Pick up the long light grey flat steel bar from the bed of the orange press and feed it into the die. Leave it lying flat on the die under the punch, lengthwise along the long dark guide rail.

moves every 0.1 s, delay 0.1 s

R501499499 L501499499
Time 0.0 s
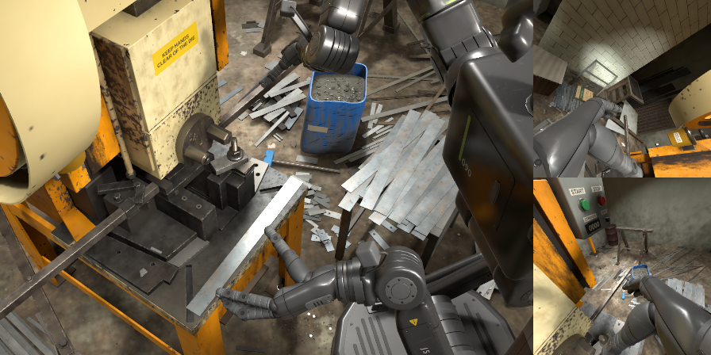C550 R503678473437575519539509592096t515488623i521606624m504606625r487607622l472604602e547605501 L491676355423509564559470575096t515512623i521394624m504394625r487393622l472396602e579722305

Rm500498500
Ri498500500m500481499r500489501l500498501
Ri496500500m500456485r500458494l502476507
Ri495500500m502445462r502437467l506446496
Rm502460457r503450448l507440468
Ri498500500m502483470l505463455
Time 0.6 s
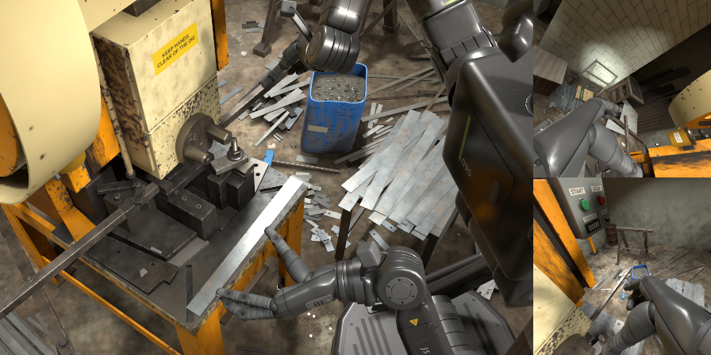C550 R503678473437575519539510592073t515488623i516604624m505547590r489542590l477549597e547605501 L491676355423509564559470575096t515512623i521394624m504394625r487393622l472396602e579722304

Rr501497480l501490465
Rm500499494l500500486
Rm500500495r500501495l500501494
hold
R501502499498501500500r500500498
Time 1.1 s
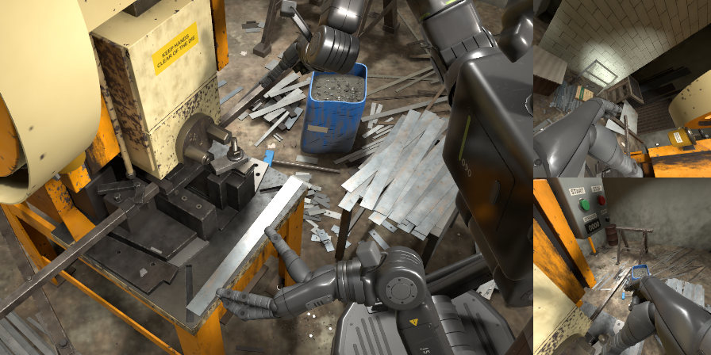C550 R503678473437575519539509592072t515488623i515605624m506543575r490540567l479539560e547605501 L491676355423509564559470575096t515512623i521394624m504394625r487393622l472396602e579722305

R502507498495501499500r500500499
R504513496491502498500
R507518494486503496500e505510511
R509523490482505496500e506512514
R510526486478506495500e508516517
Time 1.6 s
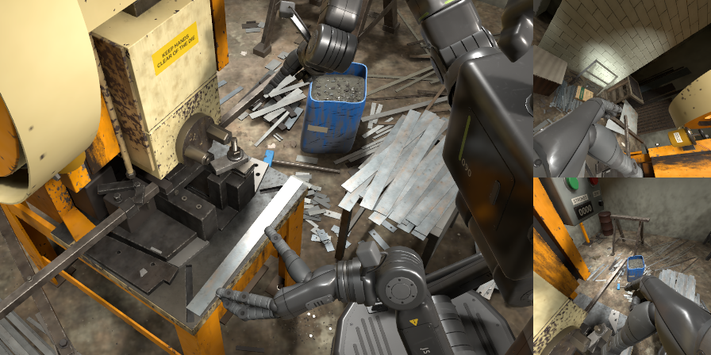C550 R505686471441580508543523587072t515488623i515606624m506543574r490540566l479539560e549608506 L491676355423509564559470575096t515512623i521394624m504394625r487393622l472396602e580722305

R512529481474507495500e509523520 L500500499
R513530476470509494500e511527523
R514529469466511494500e513531525
R513526463463512494500e514534524
R511520456460514494500e516540526
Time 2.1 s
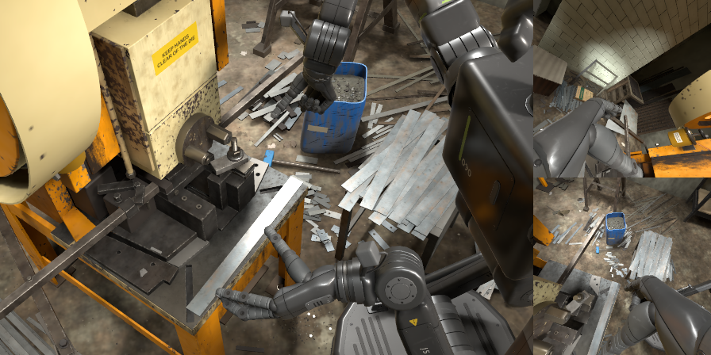C550 R511700457447581475559556558072t515488623i515606624m506543574r490540566l479539560e554621516 L491676355423509564559470575096t515512623i521394624m504394625r487393622l472396602e579722304

R509514452457516494500e518544524
R506506447453519493500e520549523
R501495446451521493500e522553521
R495484448449524493500e524557516
R488475453448526492500e524560513
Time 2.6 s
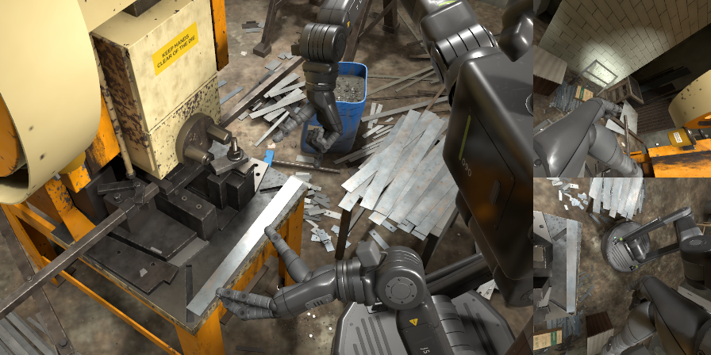C550 R513702434442557443573568494072t515488623i515606624m506543574r490540566l479539560e560638524 L491676355423509564559470575096t515512623i521394624m504394625r487393622l472396602e579722305

R482467460446528491500
R474462472446531490500
R468459485446532489500
R464461500446534487500
R462466513446535485500
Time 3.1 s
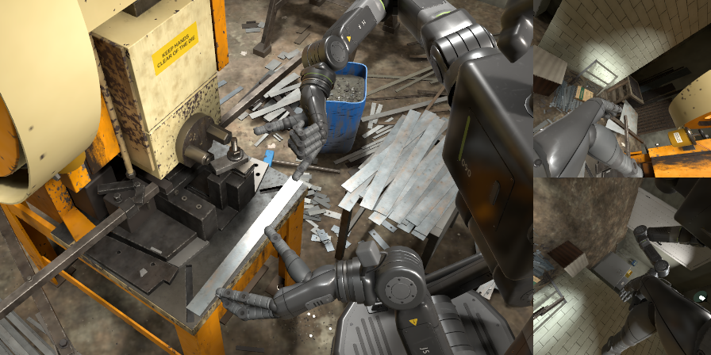C550 R501684420417517446556514418072t515488623i515606624m506543574r490540566l479539560e571666527 L491676355423509564559470575096t515512623i521394624m504394625r487393622l472396602e579722305

R462477526448535483500
R463489535449535481500e525564473
R467504541450534479500e525563467
R473519542453533477500e523559462
R479533541455532475500e521554459
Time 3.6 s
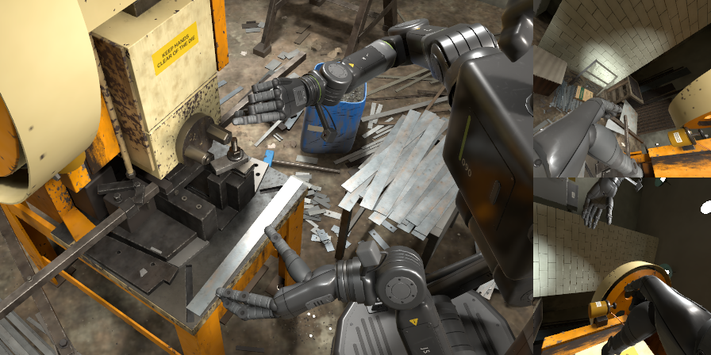C550 R482679439402521492490428432072t515488623i515606624m506543574r490540566l479539560e585701514 L491676355423509564559470575096t515512623i521394624m504394625r487393622l472396602e579722305

R486544535457531474500e519548456
R495554526460528473500e517543454
R503559516463525472500e516538453
R510562506465522471500e514534453
R516560495468520471500e511528454
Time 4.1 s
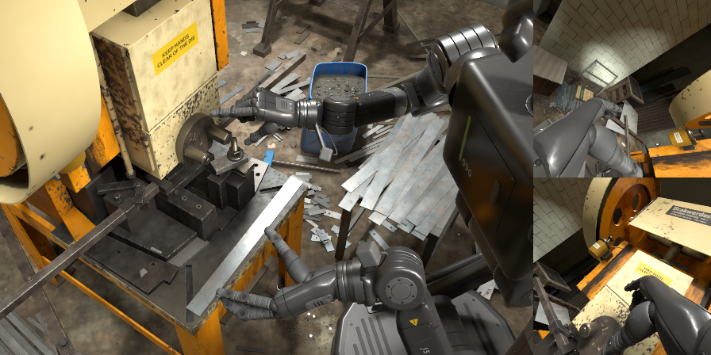C550 R481707451422563505437422502072t515488623i515606624m506543574r490540566l479539560e594721493 L491676355423509564559470575096t515512623i521394624m504394625r487393622l472396602e579722305

R520557486472517472500
R523552479475514473500
R525546475477511475500
R526539472479509476500
R525531471482507479500
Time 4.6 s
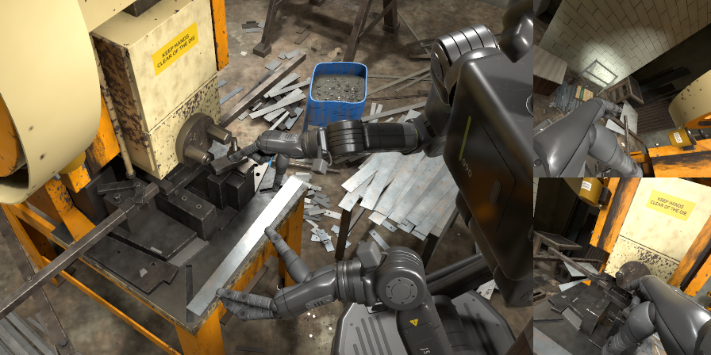C550 R493732441455588486417465544072t515488623i515606624m506543574r490540566l479539560e598730472 L491676355423509564559470575096t515512623i521394624m504394625r487393622l472396602e579722305

R523524472485505481500e502507473
R520519475488503484500e501505479
R517514479491502487500e500503483
R513510483493501490500
R509505488495501493500
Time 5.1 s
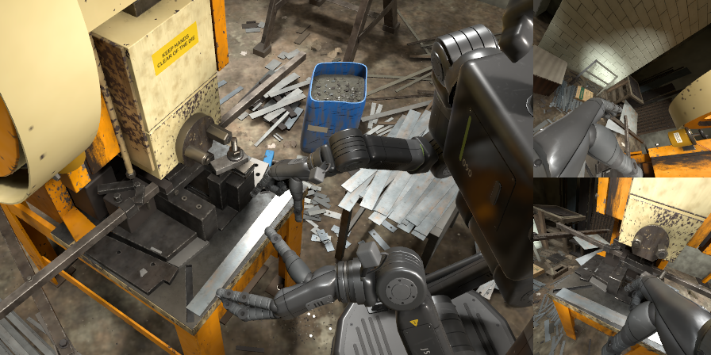C550 R503741429476593471415494553072t515488623i515606624m506543574r490540566l479539560e599733463 L491676355423509564559470575096t515512623i521394624m504394625r487393622l472396602e579722305

R505502494
hold
R500500500
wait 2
R497506502t500502500i500499500e497499511
R494513504t500507502i500493502e493497523
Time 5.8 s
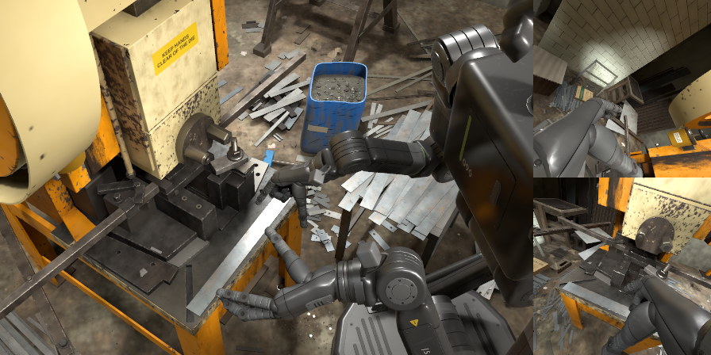C550 R505742427480593468415500553072t515488623i515605624m506543574r490540566l479539560e599733461 L491676355423509564559470575096t515512623i521394624m504394625r487393622l472396602e579722305

R490522507t500512501i500488501e491496529
R487527508t500513500i500485497e494496522
R484533510t500511496i500488494
R482537511t500509491i500489486
R481540511t500512484i499495492
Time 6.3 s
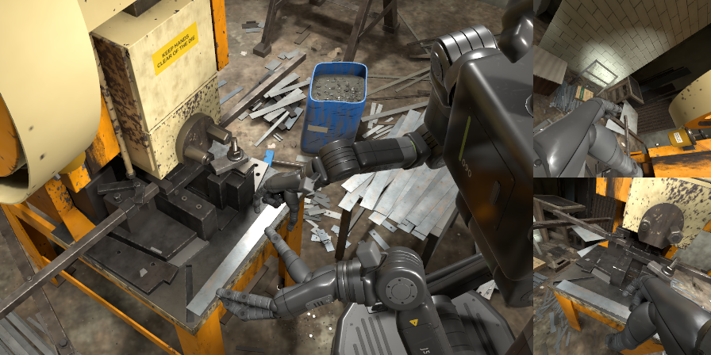C550 R499755431480593468415500553045t515505622i515586620m506543574r490540566l479539560e597731470 L491676355423509564559470575096t515512623i521394624m504394625r487393622l472396602e579722305

R481540511t500508488i500496492
R481539511t500504492i500497495
R482538511t500504501i501494497m500500499r500500499l500500499
R484534510t500500499i500499498m500501500r499500500l501500500e489500503
R486529509i500501499m500500501r500500501
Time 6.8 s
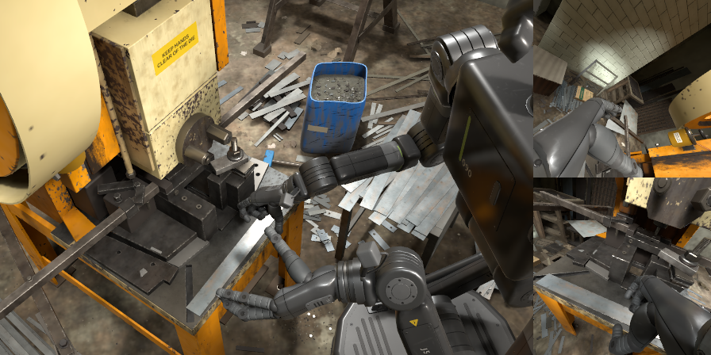C550 R491772435480593468415500553030t516515609i516578609m506543574r490540566l479539560e594732470 L491676355423509564559470575096t515512623i521394624m504394625r487393622l472396602e579722305

R489522507m500500501r500500501
R492516505
R496508502
hold
hold
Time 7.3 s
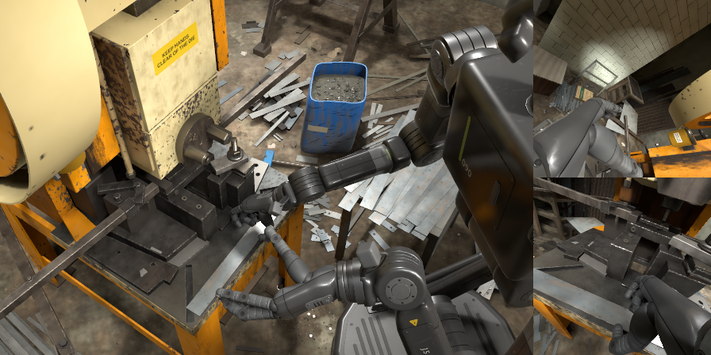C550 R486783438480593468415500553031t516515608i516579608m506544575r490540566l479539560e590732470 L491676355423509564559470575096t515512623i521394624m504394625r487393622l472396602e579722305

hold
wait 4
R501504500
R501509499
R501511499
R500509499
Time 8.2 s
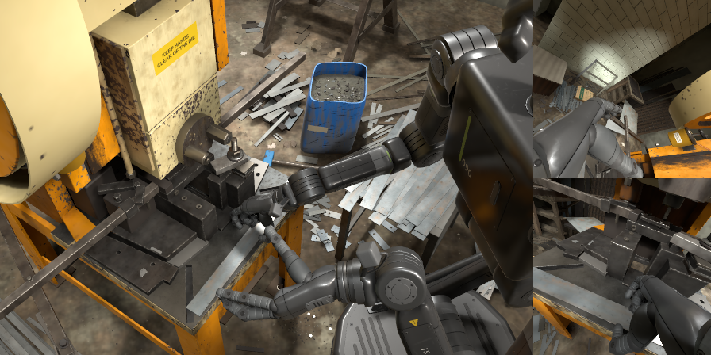C550 R486784438480593468415500553032t516515608i516579608m506544575r490540566l479539560e590732470 L491676355423509564559470575096t515512623i521394624m504394625r487393622l472396602e579722305

R500507500
R500507500
R500507500
R500506500
hold
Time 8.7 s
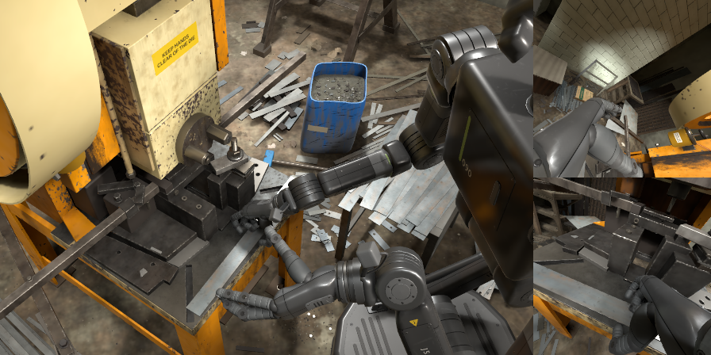C550 R486789438480593468415500553032t516515607i516579608m506544575r490540566l479539560e590732469 L491676355423509564559470575096t515512623i521394624m504394625r487393622l472396602e579722305

R501504500
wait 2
Rt500505499i501495499
R500503500
hold
Rt500505500i500495500
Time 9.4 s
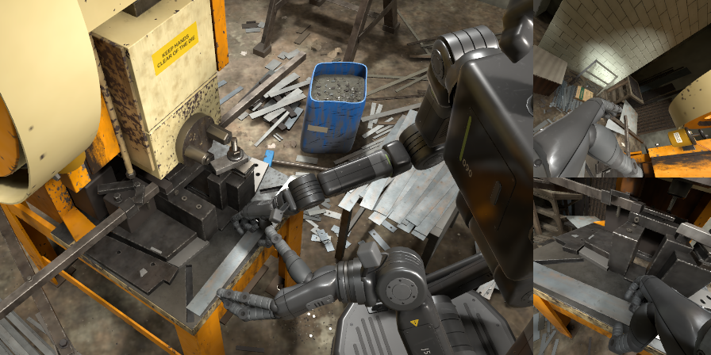C550 R486789438480593468415500553027t517518607i516575607m506544575r490540566l479539560e590732469 L491676355423509564559470575096t515512623i521394624m504394625r487393622l472396602e579722305

hold
Ri501495500
Rt499499500i500499500
Rt499502499i500497499m500500498r500500498l500500499
Rl500500498
Rt500504499i501496499m500500497r500500498
Ri501495499r500501498l500500498
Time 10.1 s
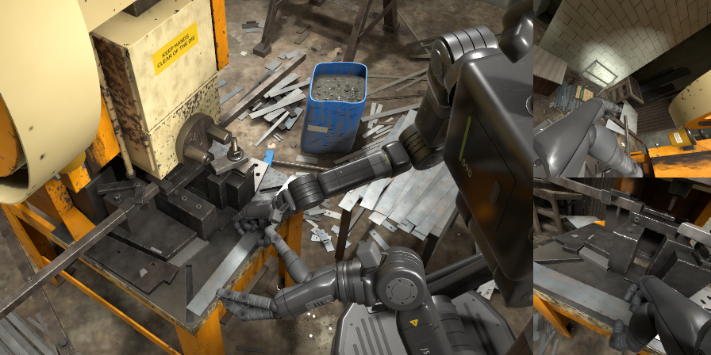C550 R486789438480593468415500553022t517521606i517571607m506544572r490540565l479539558e590732468 L491676355423509564559470575096t515512623i521394624m504394625r487393622l472396602e579722305

Rt500505499i501494498m500500498r500501498
Rt499505499i501493498m500500498r500501498
hold
Rt499506499i501492498r500500498l500501499
Rt499507498i501491497m500500499
hold
Rt500509498i502490497m500500498l500500499
hold
Rt500510497i502489496r500501499l501500499
hold
Rt499511496i501488495m500500499r500501499l500500499
hold
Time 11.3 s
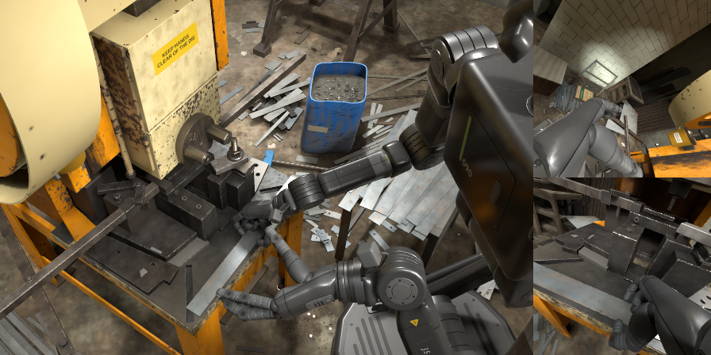C550 R486789438480593468415500553021t517521607i517571608m506544567r490542559l478540554e590732468 L491676355423509564559470575096t515512623i521394624m504394625r487393622l472396602e579722305

Rt500513496i502487495r499500499
R501501500
R501500500t500514496i502485494m500501499r500500499l501501499
R501498500499500500500
R501497500t501515495i503484493m500500498r500501499
R501495501498500501500t501516495r500501498l500500499
R500493501497500502500t500512496i502488495m500500498l500501498
R499491500496500503500t500513495i502487494r500501498
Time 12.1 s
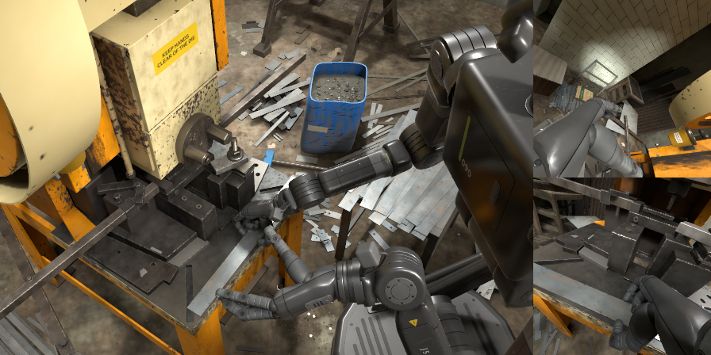C550 R486788438480592466415501553022t517521608i517570608m506544564r490543557l478541552e591732469 L491676355423509564559470575096t515512623i521394624m504394625r487393622l472396602e579722305

R499489500495500504500t501515494i502485493m500501498
R500489500495500504500t502517493i503483492
R501489501495500504500t502519492i503482491
R501489501495500504500t502520491i504481490
R501487501495500504500t502522491i504479490
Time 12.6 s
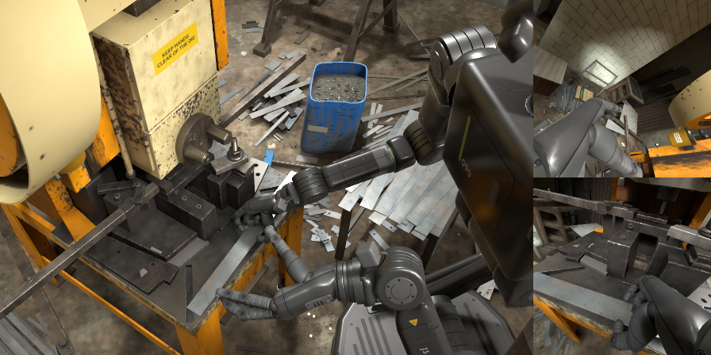C550 R486785438475588459415500553022t517521608i517571608m506545563r490543556l478542551e593731471 L491676355423509564559470575096t515512623i521394624m504394625r487393622l472396602e579722305

R500488501495500503500
R501490500496500502500
R500492500
R500494500499500501500
hold
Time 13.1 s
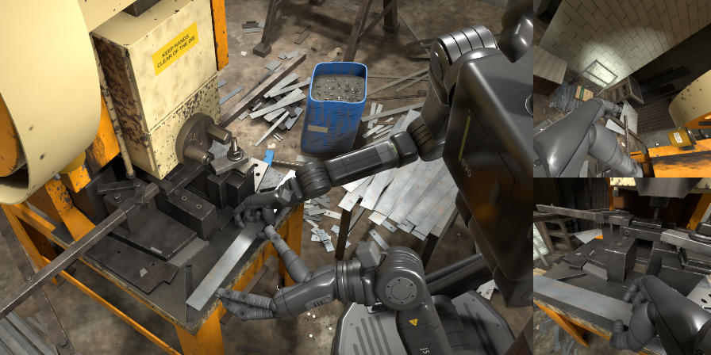C550 R486781438471584454415500553022t517521608i517571609m506545563r490543556l478542551e595731473 L491676355423509564559470575096t515512623i521394624m504394625r487393622l472396602e579722305

hold
hold
Ri504479488m499496501
hold
Ri502486494m500496501
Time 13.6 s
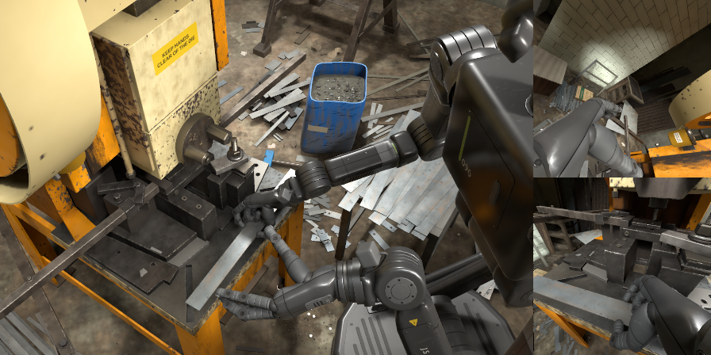C550 R486781438471584454415500553020t517521608i516571609m505542563r490543556l478542551e595730474 L491676355423509564559470575096t515512623i521394624m504394625r487393622l472396602e579722305

hold
hold
Rt502519491i503484492
hold
hold
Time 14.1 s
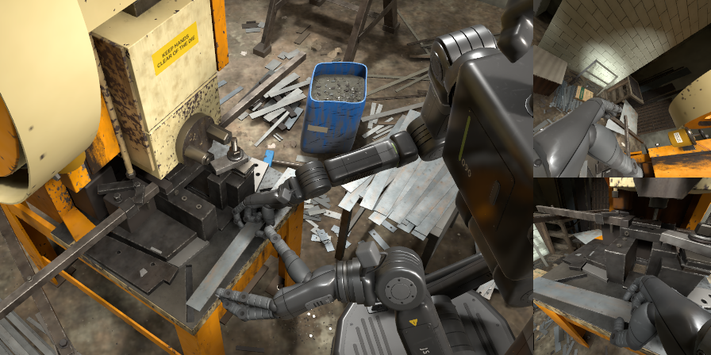C550 R486781438471584454415500553017t517525607i516574611m506540564r490543556l478542551e595730474 L491676355423509564559470575096t515512623i521394624m504394625r487393622l472396602e579722305

hold
R504495504i503487494
R508493508500501501500
R513491514501502501500
R516490518501503502500e519493510 L501499500
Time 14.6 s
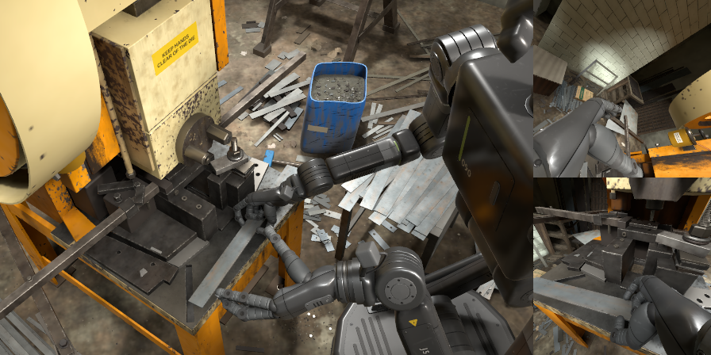C550 R488779441470584454416499554016t517527605i517576611m506540564r490543556l478542551e598730475 L491676355423509564559470575096t515512623i521394624m504394625r487393622l472396602e579722305

R520487524501504502500e524490513
R524485527501504503500e530488513
R529483532501505503500i502488495e536485513
R532482536501505503500e538481514
R533481539501505503500e539477515
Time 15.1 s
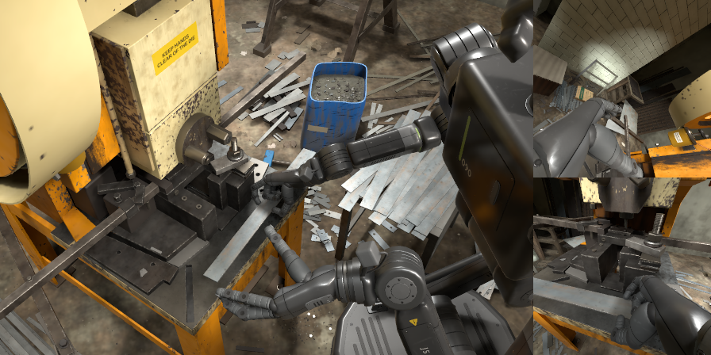C550 R498774453464583458420496559015t517528605i517577611m506540564r490543556l478542551e609725480 L491676355423509564559470575096t515512623i521394624m504394625r487393622l472396602e579722305

R534480541501505503500i501486495e539474515
R533481542501505503500e537471516
R533482543502505502500e534468517
R531482544501504502500
R531483545501503501500
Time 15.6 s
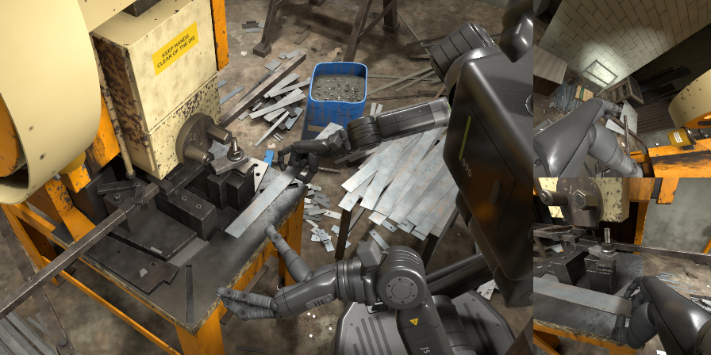C550 R514765473457582462425491566015t517530604i516579612m506540564r490543556l478542551e627712488 L491676355423509564559470575096t515512623i521394624m504394625r487393622l472396602e579722305

R529484545501503501500
R529484546
R528484546500502501500
R527485547500502500500
R526485547
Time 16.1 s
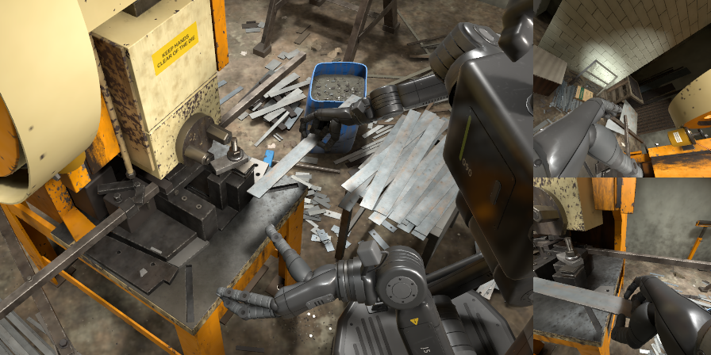C550 R529758498454582464428490569015t517530604i516579612m506540564r490543556l478542551e640689499 L491676355423509564559470575096t515512623i521394624m504394625r487393622l472396602e579722305

R524486546501502500500
R516488536
R508492524
R502494517e498489507
R501495516e497494505
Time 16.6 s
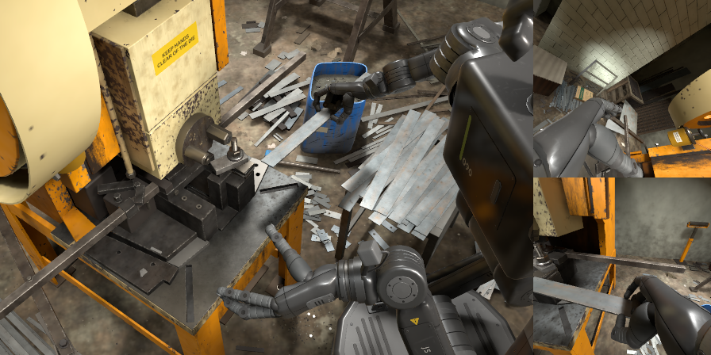C550 R536754514454582465429490570015t517530604i516579612m506540564r490543556l478542551e641677505 L491676355423509564559470575096t515512623i521394624m504394625r487393622l472396602e579722305

R501495517e498494505
R500494517e497495505
R492494522e490495511
R483493528e482500515
R474495532e476508515
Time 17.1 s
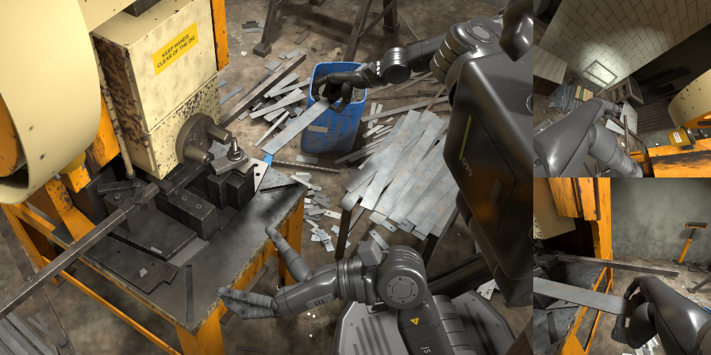C550 R534752525454582466429490570015t517530604i516579612m506540564r490543556l478542551e637675509 L491676355423509564559470575096t515512623i521394624m504394625r487393622l472396602e579722304

R467495533500499500500e475527508
R462496530500498500500e474540501
R459496527e469541501
R458497518501499500500e465524509
R458497507501499500500e464509515
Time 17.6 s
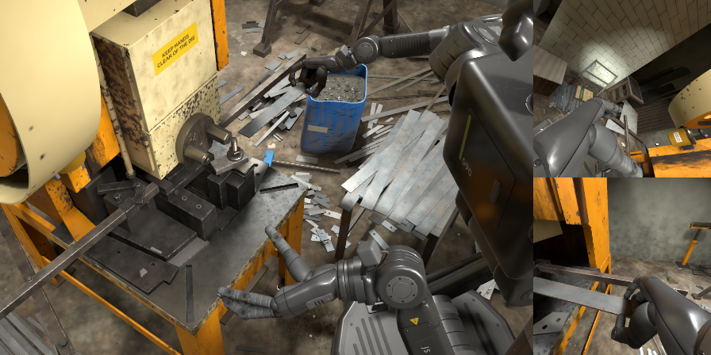C550 R516752538455582464428490568015t517530604i516579612m506540564r490543556l478542551e624689512 L491676355423509564559470575096t515512623i521394624m504394625r487393622l472396602e579722304

R461498494500499500500e468500516
R466498485500499501500e474500512
R471498481500499501500
R476498479
R479499479
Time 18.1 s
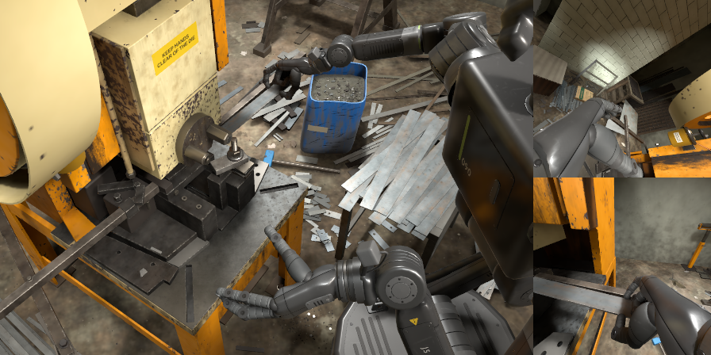C550 R501752534455581463426490567015t517530604i516579612m506540564r490543556l478542551e613690516 L491676355423509564559470575096t515512623i521394624m504394625r487393622l472396602e579722304

R482498480
R485498482
R489498486
R493498490
R497497495
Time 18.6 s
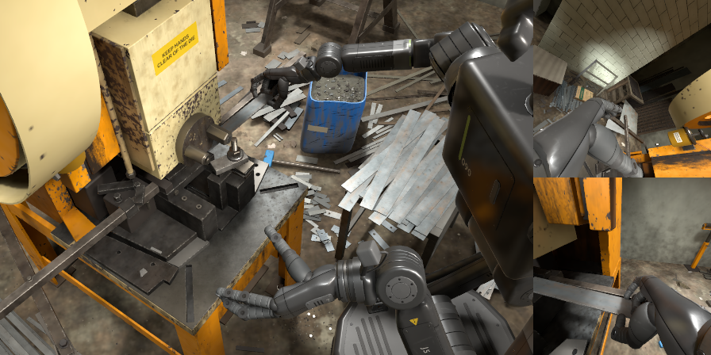C550 R494753526455581463426490567015t517530604i516579612m506540564r490543556l478542551e608699513 L491676355423509564559470575096t515512623i521394624m504394625r487393622l472396602e579722304

hold
hold
R500498498502501501500
R499499497503501501500
R498499496504502501500
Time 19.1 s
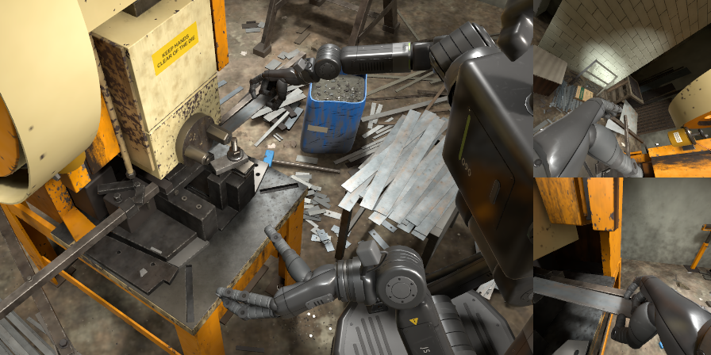C550 R493753524454582465427488567015t517530604i516579612m506540564r490543556l478542551e608702510 L491676355423509564559470575096t515512623i521394624m504394625r487393622l472396602e579722304

R498499496504502501500
R498499495505502502500
R499500495505501501500
R499500496505501501500
R498499496504501501500
